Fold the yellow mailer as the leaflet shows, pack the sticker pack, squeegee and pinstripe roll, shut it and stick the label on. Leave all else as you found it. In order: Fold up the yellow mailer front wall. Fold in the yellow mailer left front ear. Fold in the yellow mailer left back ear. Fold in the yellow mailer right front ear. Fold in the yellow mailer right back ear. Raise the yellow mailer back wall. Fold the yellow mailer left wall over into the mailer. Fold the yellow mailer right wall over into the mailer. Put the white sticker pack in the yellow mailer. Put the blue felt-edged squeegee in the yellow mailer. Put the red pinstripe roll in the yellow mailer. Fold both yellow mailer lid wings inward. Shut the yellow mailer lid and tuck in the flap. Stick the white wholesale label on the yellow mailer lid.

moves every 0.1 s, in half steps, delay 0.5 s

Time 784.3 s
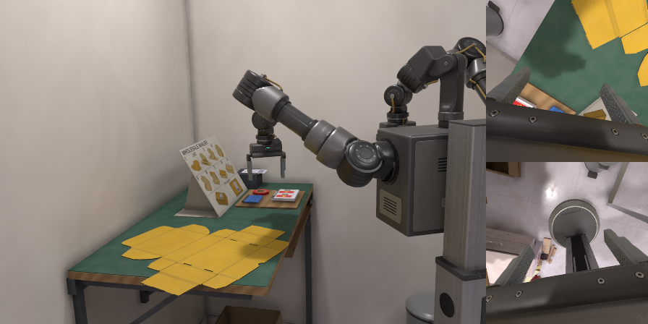C512 R628581626500600500598500519110e689497641 L519599655500600500402500481110e508516595

hold
B501500502
B502500509
B505500518
B507500527
B509500536
L497500498 B511500544
R498500499 B514501552
B516501558
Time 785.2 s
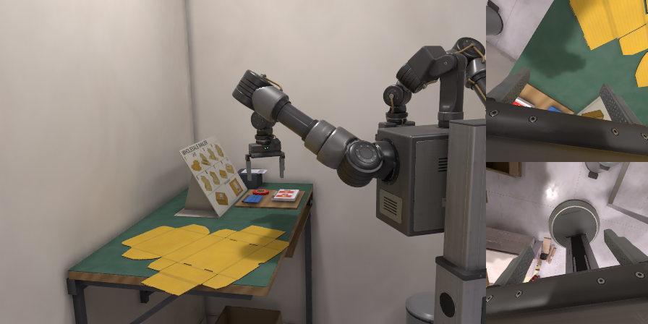C512 R627581627500600500598500521110e688497642 L518599653500600500402500479110e508516594

B517501564
L498502499 B518501568
B519501573
B520502577
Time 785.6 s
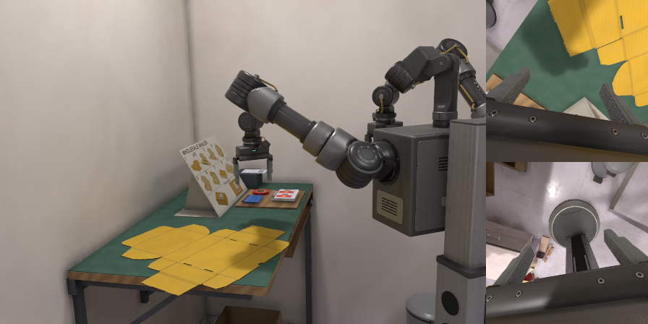C512 R617581628500600500595500532110e677497650 L505599642500600500405500468110e503516583

B521502579
B521502579
B521502579
B521502579
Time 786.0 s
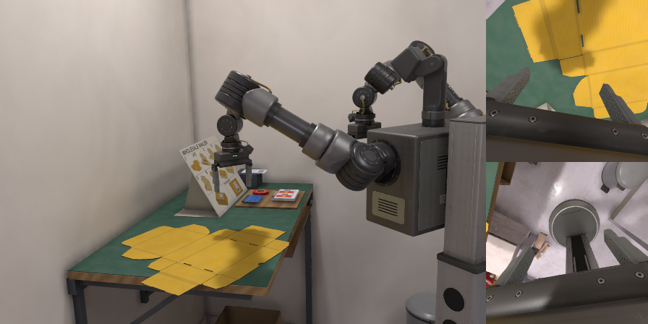C512 R601581629500600500588500548110e655497661 L489599623500600500412500452110e497516562

B521502578
B520502576
B519501571
B518501566
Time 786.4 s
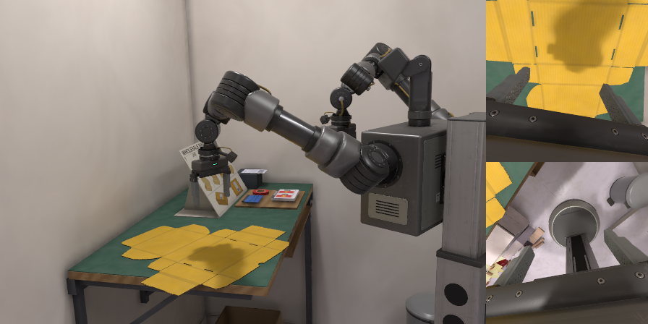C512 R580581625500600500574500568110e625497669 L473599592500600500426500432110e495516535

B517501563
B515501556
B512501548
L502498501 B511501541
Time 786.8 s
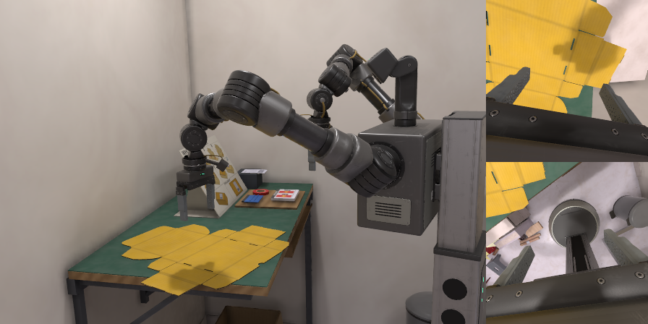C512 R561581616500600500555500583110e594497670 L465599558500600500445500417110e500516508

B509501532
L500498504 B506501525
B504501516
L501498503 B502500507
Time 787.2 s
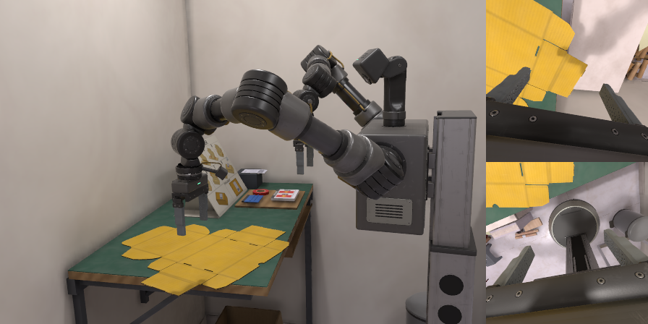C512 R547581605500600500537500593110e570497665 L464599528500600500463500407110e508516488

hold
hold
L502500501
hold
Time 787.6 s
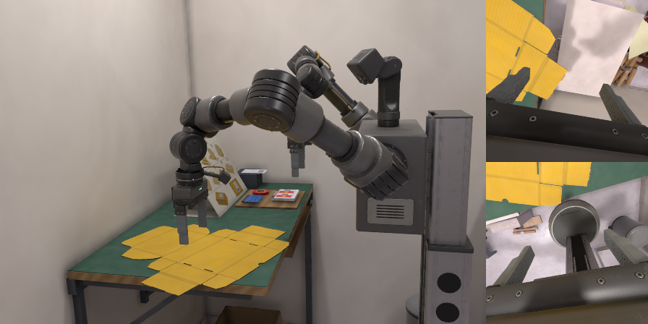C512 R541581599500600500528500596110e557497660 L466599515500600500472500404110e515516479

R500500500
hold
hold
hold
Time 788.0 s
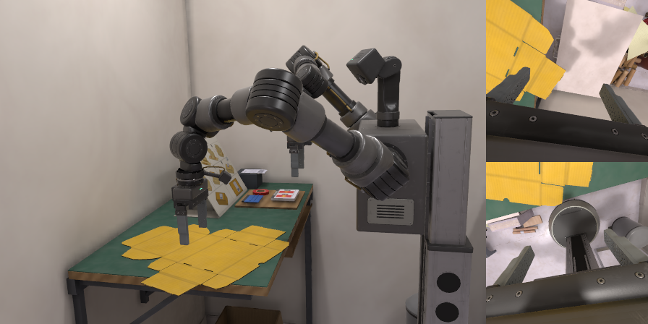C512 R541581599500600500528500596110e556497660 L466599515500600500473500404110e515516478

hold
L500496496
L501492491502498501500
L503488488506498501500
L503486483506498501500
L505482477508498502500e524492475
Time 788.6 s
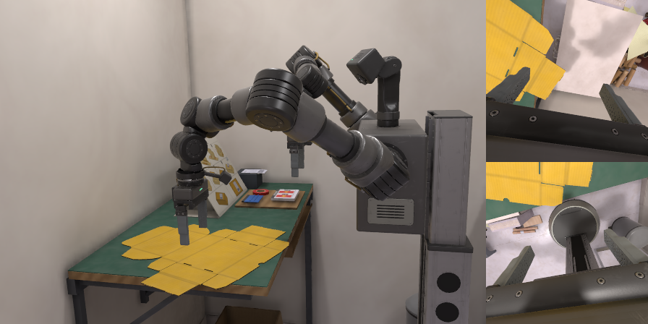C512 R541581599500600500527500596110e556497660 L467599515500600500473500404110e515516478

L506478475511498502500e530490469
L508476472512496503500e533496464
L510474468512496503500e535500461
L511474467517498503500e539504456
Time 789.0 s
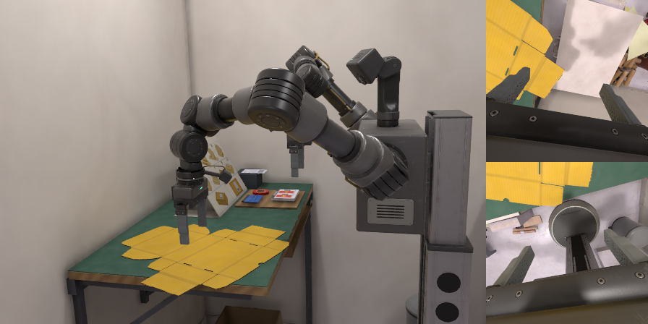C512 R541581599500600500527500596110e556497660 L467598513500600501473501404110e517516475

L513474466519498504500e543506451
L515474467521498504500e547510449
L517474468523500505500e550516448
L519476469525500506500e551524447
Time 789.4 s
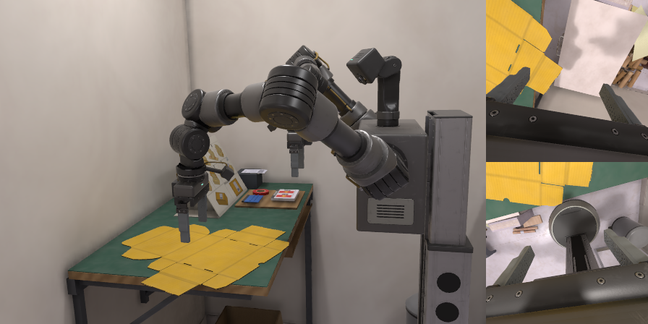C512 R541581599500600500527500596110e555497660 L468593508498600509475508403110e523515469

L521478473528502508500e552532445
L522480478531504507500e549538446
L524482484533506508500e548546447
L521486492536510510500e544554450
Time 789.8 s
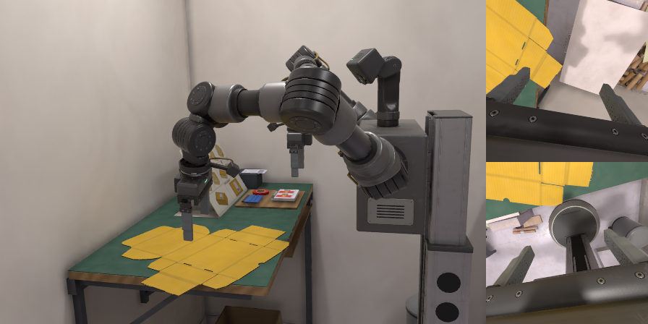C512 R541581599500600500527500596110e555497660 L470588501495597523476521405110e532516459

L522486499538512511500e541564452
L520486505539514512500e533572457
L520486514540518515500e524580463
L518484525542522516500e514588469
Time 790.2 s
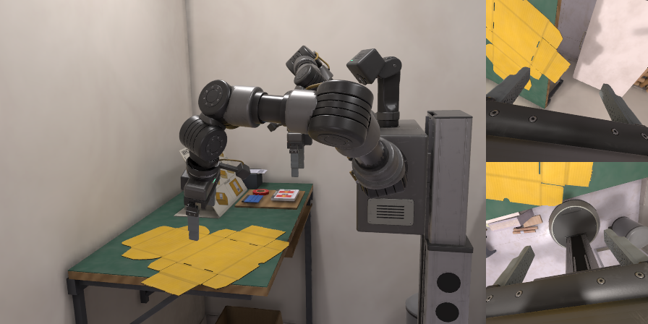C512 R541581599500600500527500596110e556497660 L475583495491590542474539412110e543523447

L517482534542524519500e506588478
L513482541543526521500e495592485
L509482547543530521500e478588494
L504488551540530522500e468586506
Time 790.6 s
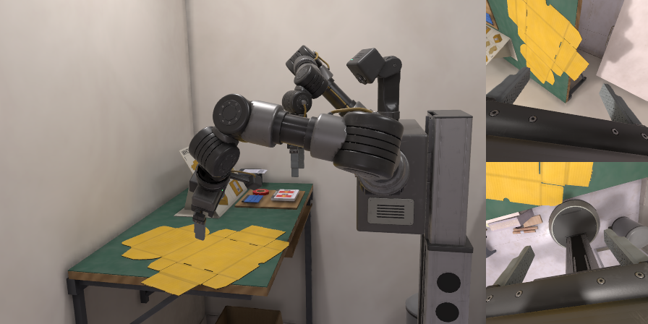C512 R541581599500600500527500596110e555497660 L479580494488574566463558428110e552536436

L495498555537528524500e457584516
L483502567536528529500
L472520574533526527500
L460536581525520524500
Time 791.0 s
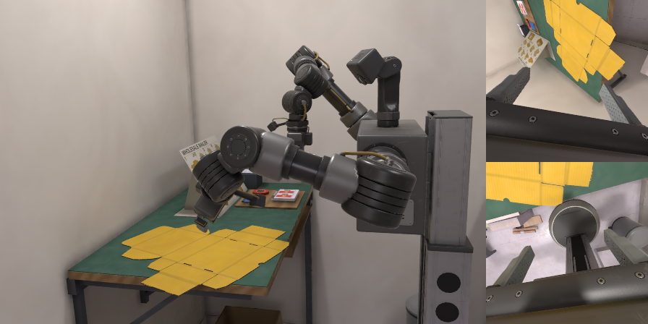C512 R541581599500600500527500596110e556497660 L482576499492552585446569452110e553555431

L454546591517518526500e417546555
L455550601510518527500e415526563
L461546607504518528500e414512569
L469542612501520529500e415500575
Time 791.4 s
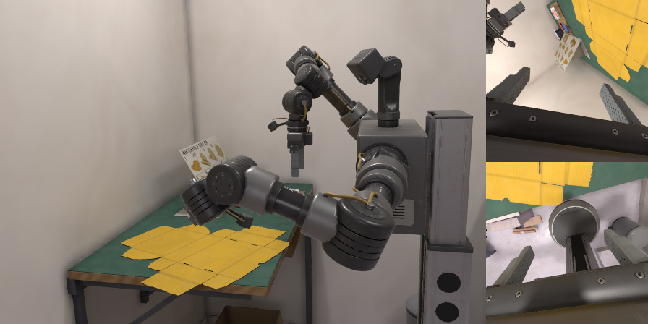C512 R541581599500600500527500596110e556497660 L482575512507523597425566490110e544573435

L475540616495522532500e417484583
L481536612491522534500e422472583
L485532606489522538500e430458581
L487528599485522540500e438446584
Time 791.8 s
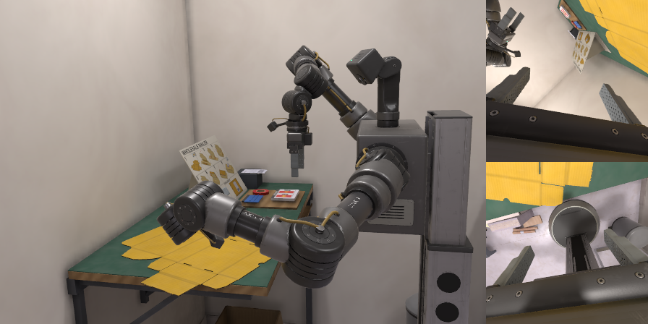C512 R541581599500600500528500596110e556497660 L473584531519511597414550511110e526584447

L488524589481524542500e444434588
L488522574480524544500e454428584
L484518561478522545500e467420578
L481514542474520543500
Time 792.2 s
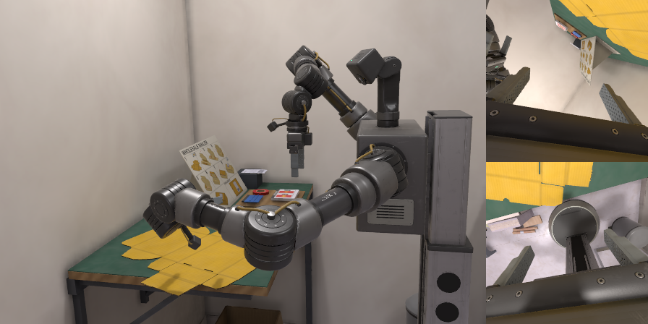C512 R541581599500600500528500596110e556497660 L468593555532519593408530525110e508581464

L478514524471520541500
L476512504467518539500
L473510486465514535500e501420552
L474506470464510529500e508422545
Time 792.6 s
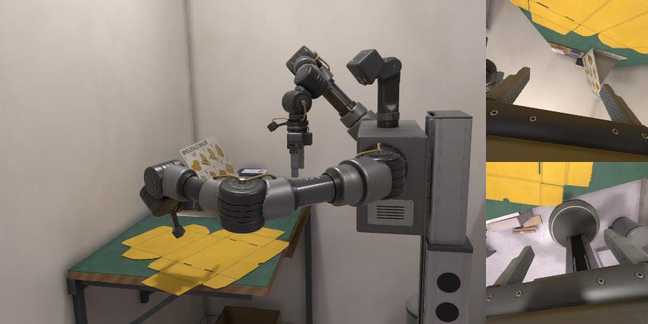C512 R541581599500600500528500596110e556498660 L465598573539537584408508539110e496568483

L473502456461506526500e512428538
L473498444462502524500e514436532
L474494438462500521500e517440526
L478492433464498518500e518446525
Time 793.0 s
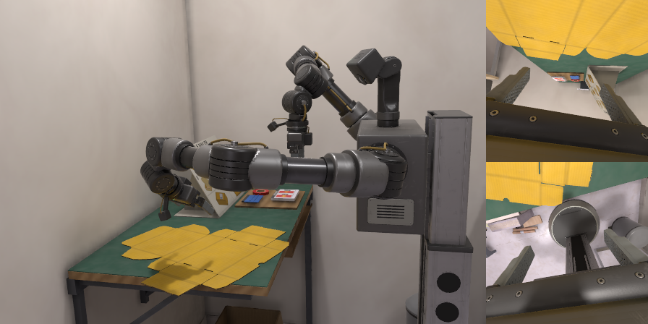C512 R541581599500600500527500596110e556497660 L460601580534566566417488555110e492551498

L480486432466496514500e517452522
L482482433469494512500e517458518
L483478439472494511500e518460516
L486478442475496511500
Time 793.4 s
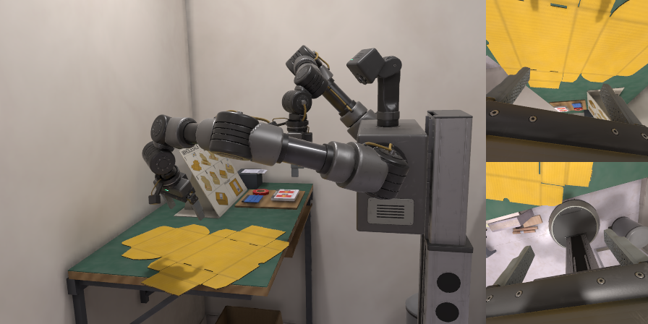C512 R541581599500600500527500596110e556497660 L454602572522587544423488562110e494536506

L489478449478496510500
L491480457481496507500
L494482464484496507500
L495486474490496505500
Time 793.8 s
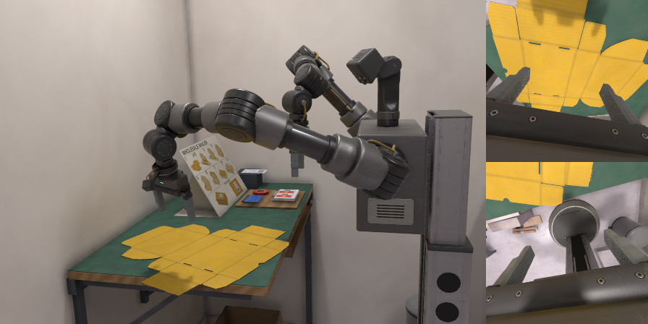C512 R541581599500600500528500596110e555497660 L450599557510597522422494563110e498525510

L497490482493498503500
L499494490
L499498497497500501500
hold
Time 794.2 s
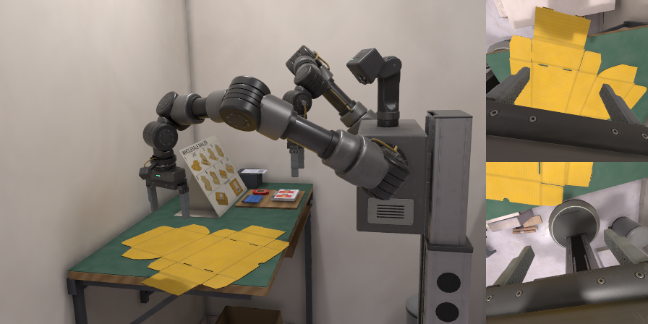C512 R541581599500600500527500596110e555497660 L447594546503600506420499561110e501519513

hold
hold
hold
R500500500500502500500
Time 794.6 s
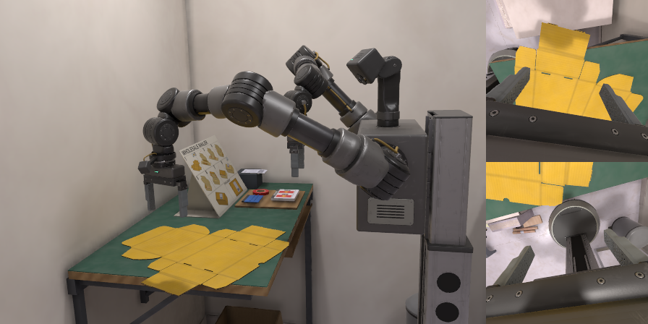C512 R541581599500600500527500596110e555497660 L446592542500600501420500559110e502517513

R499500502500506500500
R497500501500512500500
R497500501500516500500
R495502501500522500500
R495502501500528500500e502500501
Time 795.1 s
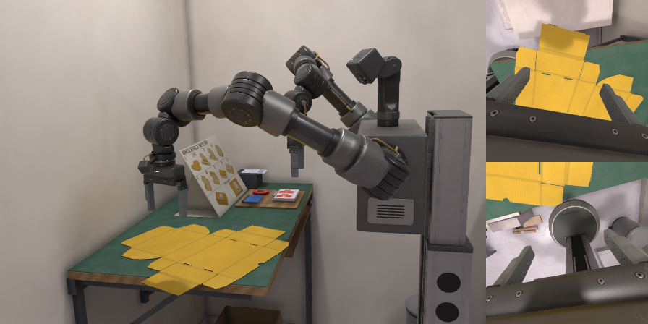C512 R541581599500600500527500596110e556497660 L446592542500600500420500559110e502517513

R492502502500534500500
R491502504500538500500e502498501
R491502504498542499500e499500502
R489502503498548499500e499500502
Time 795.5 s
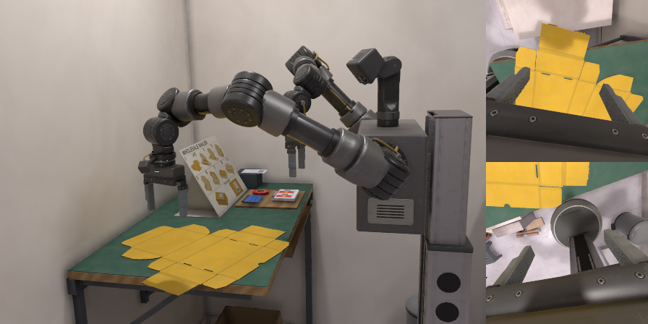C512 R540581599500600500537500593110e555498660 L446592542500600500420500559110e502517513

R488504504501552498500e499502502
R487504506501556498500e497502501
R485504505500560500500e498502503
R484504507500566500500e498502503
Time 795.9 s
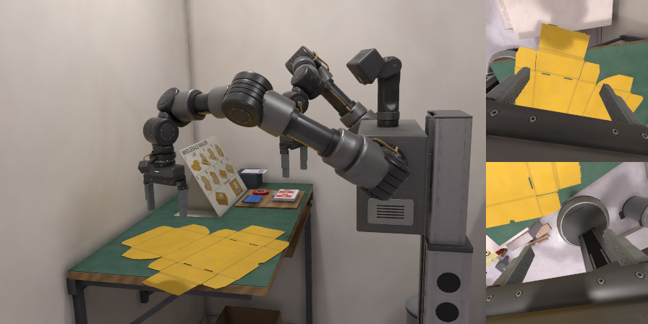C512 R539582599500600500560500580110e555498660 L446592542500600500420500559110e502517513

R484504507500570500500e498504503
R483504509500570500500e498504503
R480506509501574498500e498502503
R480506509501578498500e497502501
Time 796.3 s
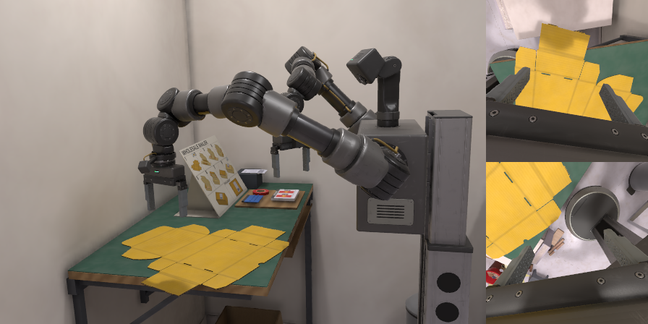C512 R536583600501600500586499551110e555498660 L446592542500600500420500559110e502517513

R480506509501582498500e497502501
R480506509501582498500e498504503
R479506511502584501500e498504503
R478506513502586501500e498504503
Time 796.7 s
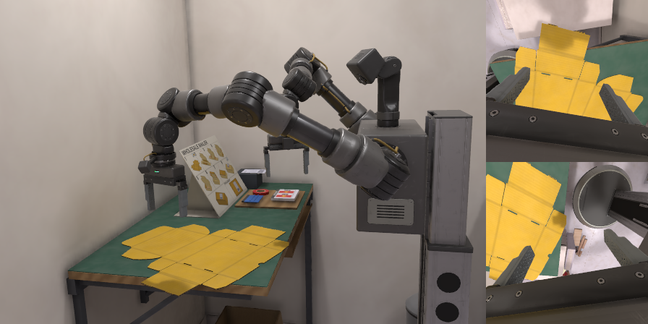C512 R532584602502600499600498502110e554499661 L446592542500600500420500559110e502518513

R478506513501586498500e498502503
R480506514501588498500e496502502
R480506514503588499500e496504502
R477506514503588499500e496504502
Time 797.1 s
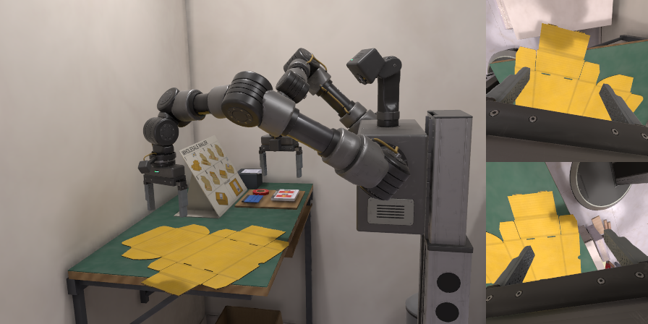C512 R528585604503600499587497451110e554500661 L446592542500600500420500559110e502517513

R477506514503588499500e499504502
R479508515503586499500e498502503
R479508515502586501500e498502503
R478506517502584501500e498502503
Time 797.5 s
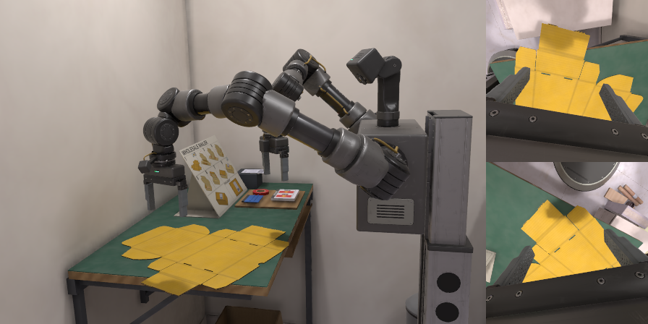C512 R523587607502600498533498406110e553500662 L446592542500600500420500559110e502517513

R481506516501582498500e498504503
R482506517501580498500e498504503
R481506516502578501500e498502503
R481506516502574501500e499502502
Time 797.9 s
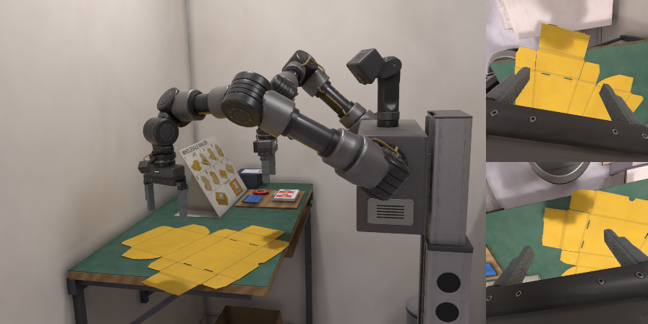C512 R519588610502600499469500405110e552501663 L446592542500600500420500559110e502518513

R483504516502570501500e499502502
R485504514503568499500e499502502
R485504514500564500500e497502501
R487504513500560500500e498502503
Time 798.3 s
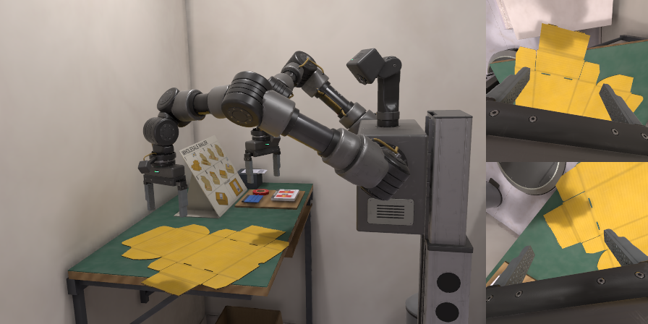C512 R514589614502600499421501439110e552502663 L446592542500600500420500559110e502517513

R487504513502556501500e498502503
R487504513502552501500e499502502
R488504512500546500500e499502502
R491502511500540500500e499502502
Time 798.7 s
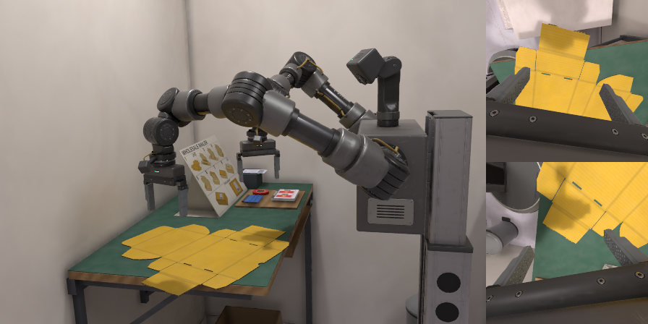C512 R510591617501600499401501487110e551502664 L446592542500600500420500559110e502517513

R492502509502536501500e499502502
R493502508502532501500e500502500
R496502507500526500500
R496500507500520500500
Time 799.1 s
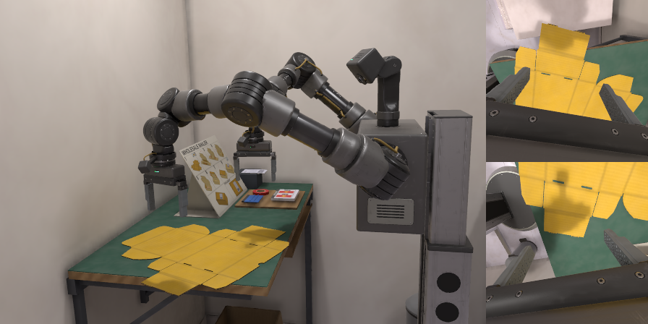C512 R508592620500600500404500527110e551503664 L446592542500600500420500559110e502517513

R495500504500516500500e500498500
R497500501500510500500
R500500500
hold
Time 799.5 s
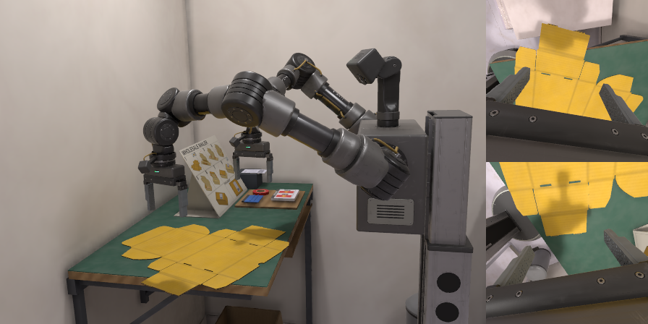C512 R506592621500600500414500551110e551503665 L446592542500600500420500559110e502517513

hold
R526530488498500496460 L476538513506500509460
R553558474494500494460 L449576526513500517460
R563572466495500492460 L437594530517500522460
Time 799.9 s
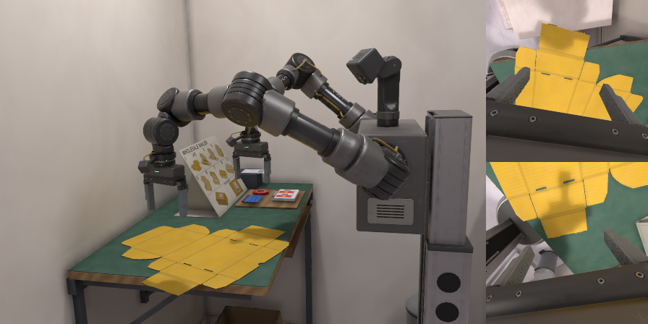C512 R505592622500600500419500559110e550503665 L446592542500600500420500559110e502517513

R561572465494500491460e474536508 L436592532517500522460
R567572463494500491460 L442592530517500522460
R567570466494502491460 L450592528515500521460
R559572468492500493460 L478598522510500515460
R544574473494500494460 L505598510505500508465
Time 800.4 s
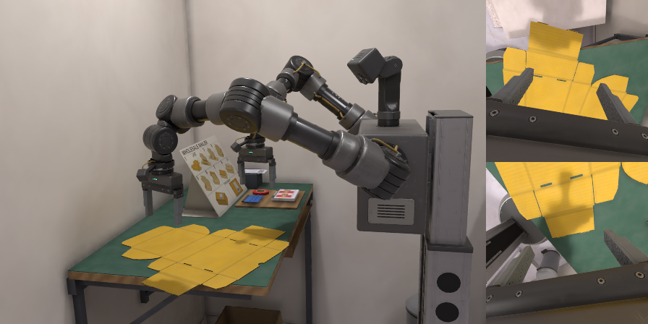C512 R511598620502600498419503559104e548507667 L441600545494600504420493559093e499523510

R519584484498500496468e463560484 L512564503
R495586492e465562481 L507522500
R489556498e478540489 L502500501
hold
